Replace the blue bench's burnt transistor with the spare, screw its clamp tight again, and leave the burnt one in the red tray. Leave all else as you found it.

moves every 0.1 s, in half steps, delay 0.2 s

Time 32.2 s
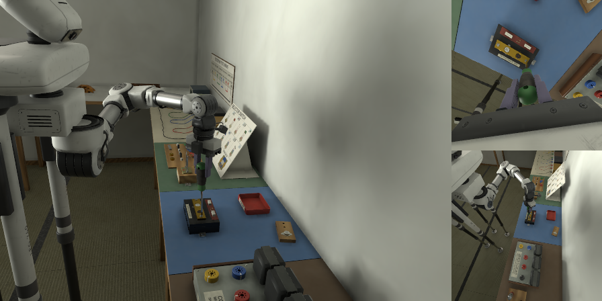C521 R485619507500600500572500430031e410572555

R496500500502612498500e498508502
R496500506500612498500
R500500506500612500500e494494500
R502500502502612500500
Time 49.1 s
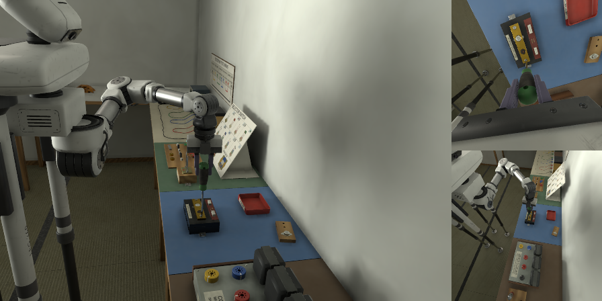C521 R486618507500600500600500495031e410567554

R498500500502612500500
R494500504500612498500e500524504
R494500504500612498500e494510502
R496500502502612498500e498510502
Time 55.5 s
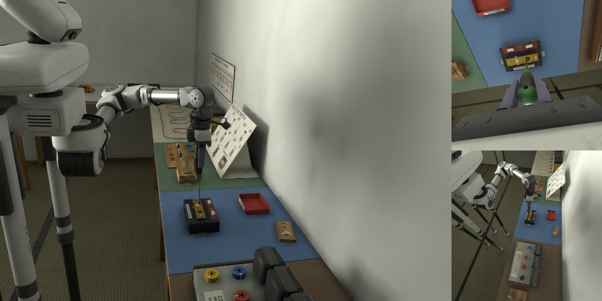C521 R482614518500600500510500400031e401572555

R493500530500606498500e478502499
R497500526502606500500e482496499
R499500524502606500500e490500500
R497500526502606500500e486494498
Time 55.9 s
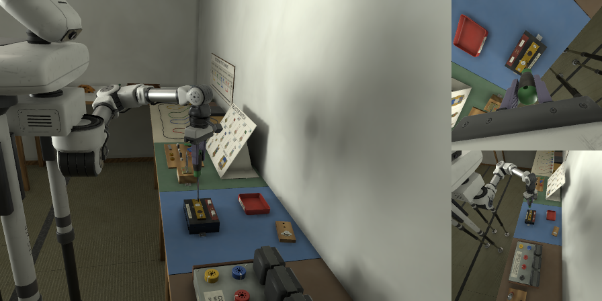C521 R480614524500600499437500422031e397572555

R493500526502606498500e484498498
R495498524502608498500e486494498
R499500522502608500500e494508502
R499502524502606500500e494496498
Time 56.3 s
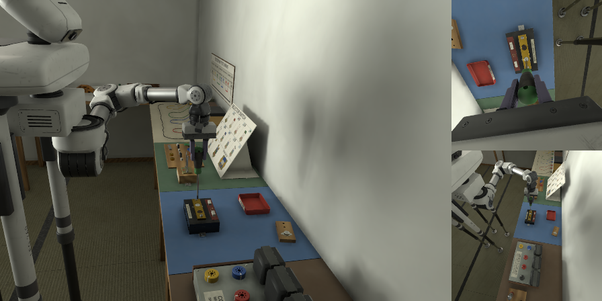C521 R479614529500600500401500489031e394572555

R499504522502606500500e492502500
R497504520502604500500e494508502
R499508518502596500500e494500500
R500512514502570500500e492500500
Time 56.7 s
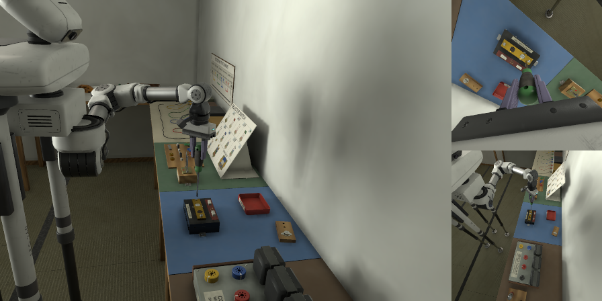C521 R479615534500600500422500562031e393573555

R498514510500542498500e492512502
R500510504500520500500e496508502
hold
R500500500500502500500
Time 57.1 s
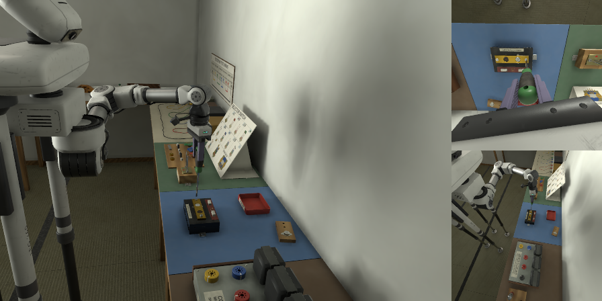C521 R479617537500600500457501590031e392574555

hold
hold
R500500498
R500502496
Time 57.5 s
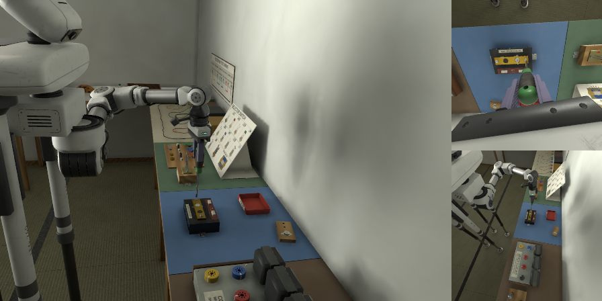C521 R479618537500600500458500591031e392574555

R500506496
R500508500
R500512500
R498516500500492500500
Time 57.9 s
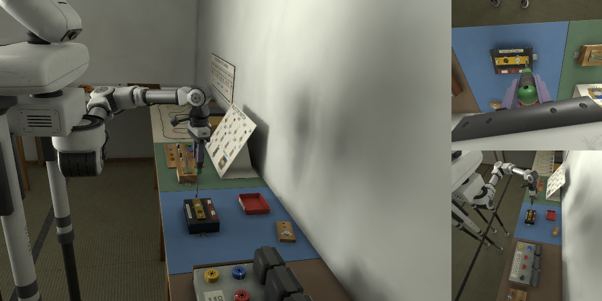C521 R479619536500600500458500591031e392574555

R498512500500454500500
R498510500500412502500
R496510502498392502500
R496510502498386502500
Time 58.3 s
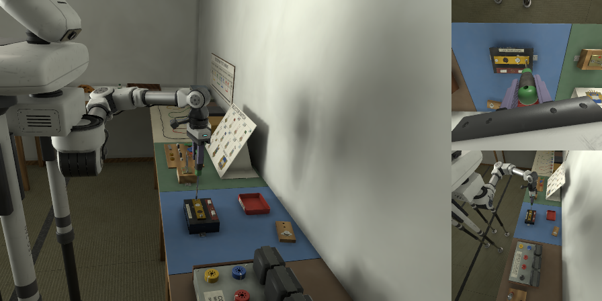C521 R478620536501600500439501579031e392572555

R496510500498386502500
R494510498498386502500
R496510496498386502500
R496508496498386502500e498482494
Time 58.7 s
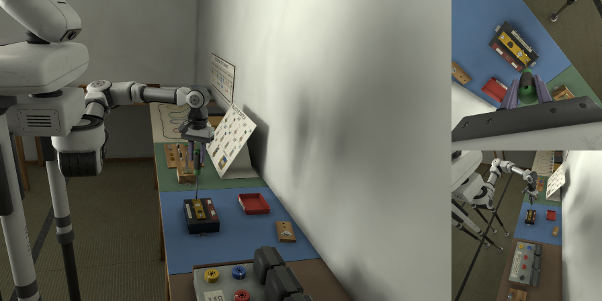C521 R478620536501600500401501510031e389566552

R496508494498386502500e502490496
R498508496496386502500e502506502
R500508496496386502500e502504502
R500508494496386502500e504506502
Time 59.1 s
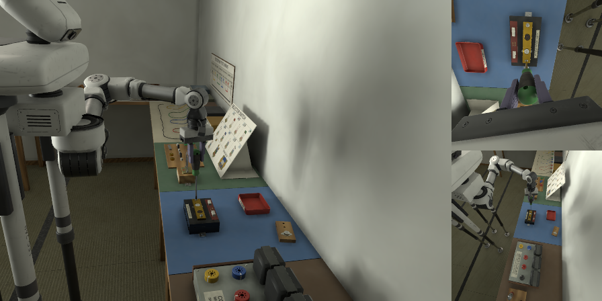C521 R477620535501600501425501433031e389563551

R502508494496386502500e502504502
R500508494496386500500e500500500
R502508494496386500500e502504502
R502508496496386500500e504504502
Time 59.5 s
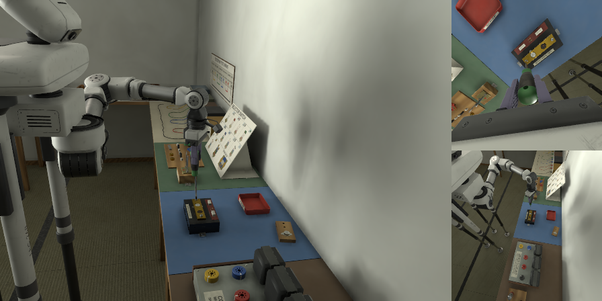C521 R477620535500600501499501400031e389562551

R504508496496386500500e508512504
R504508496496386500500e504500500
R506508498496386500500e504510504
R506508500496386500500e504504502
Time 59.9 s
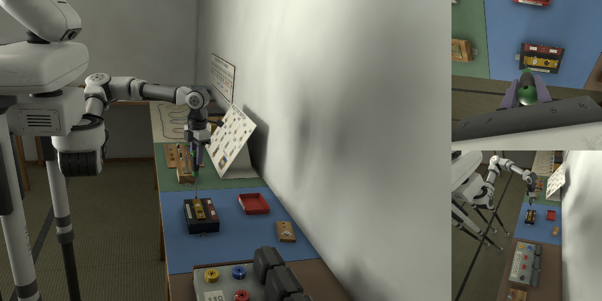C521 R478620534500600501573501431031e390562551

R506508502496386500500e502506502
R504508498498386498500e500506502
R502508500498386498500e500502500
R506508502498394500500e500508504
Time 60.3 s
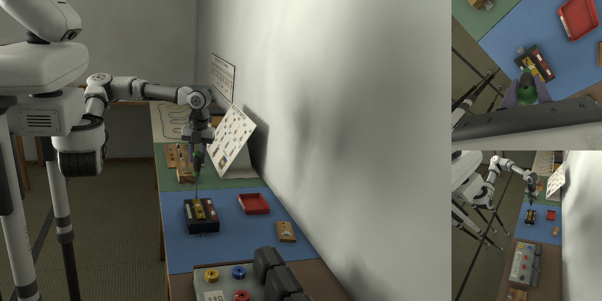C521 R479620534499600500600500507031e391562551

R504508504496432500500e502512504
R504508502498474500500e500510504
hold
hold
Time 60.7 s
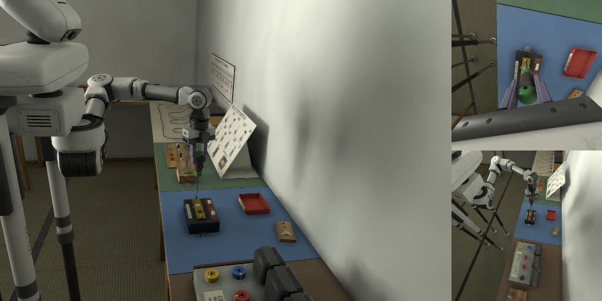C521 R479620535499600500578501563031e392563552

R500500498500500498500
R500494498500506498500
R500492498500546498500
R498496498500588498500
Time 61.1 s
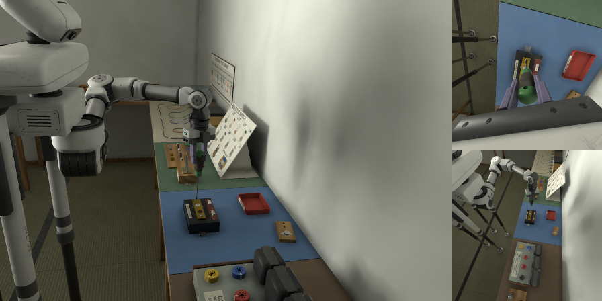C521 R479620535499600500578500563031e391563552

R498500496502608500500
R500500498502610500500
R496500498502612500500e506544512
R492500498502612498500
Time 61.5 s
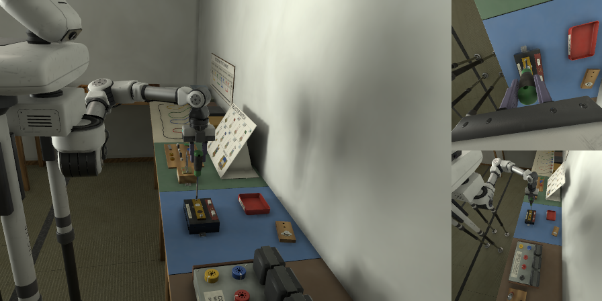C521 R479619534500600500600500505031e392569554

R498500502500612500500
R498500500502612500500e500502500
R498500500502612500500
R496498500502612500500e494506502
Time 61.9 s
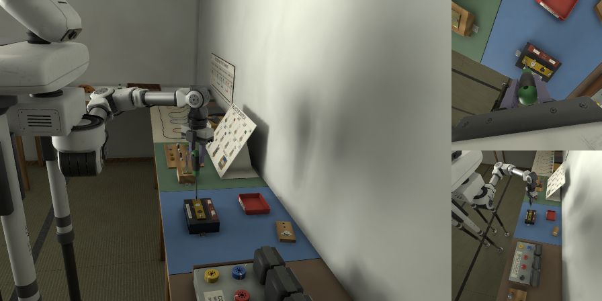C521 R478619534500600500572500430031e393576555

R498500504500612500500e496492498
R498500504500612500500
R496500502502612498500e494498498
R498500502502614498500e494494498
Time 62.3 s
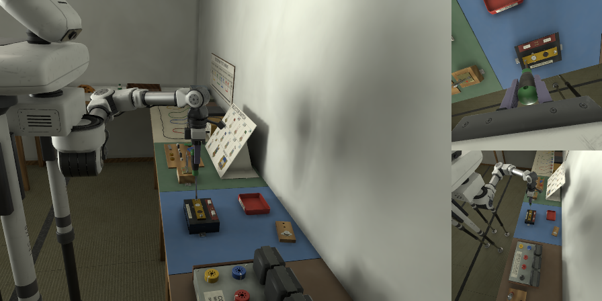C521 R478619534500600500498500400031e392576555

R498500504502614500500
R500500504502612500500e500500500
R502500506500612500500e500500500
R502498504502612500500
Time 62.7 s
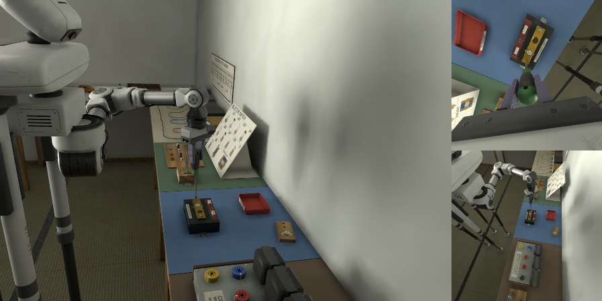C521 R477619535500600500418500442031e391576555

R504500502502612500500e502496500
R504500502502612500500e504490498
R502498500502612500500e502504502
R504500498502614500500e502496500
